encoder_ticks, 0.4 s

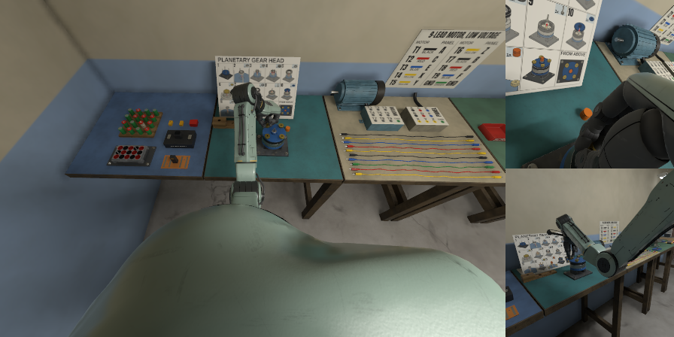R joints 18 33 90 -30 -98 45, 665 -288 1003, 0 0 -100, 27 -96 0, 1, tips 20 47 147, 29 60 147, 7 74 150, -13 48 73. Torso joints 688. Base. Camera 95 -20 1652, 48 -17 -86, -33 -94 0
2256,2420,3072,1704,932,2559,1,20,47,147,29,60,147,7,74,150,-13,48,73,688,0,0,2048

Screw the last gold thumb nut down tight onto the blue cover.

2264,2415,3081,1715,938,2535,5,18,45,148,30,65,149,8,74,149,-13,48,74,688,0,0,2048
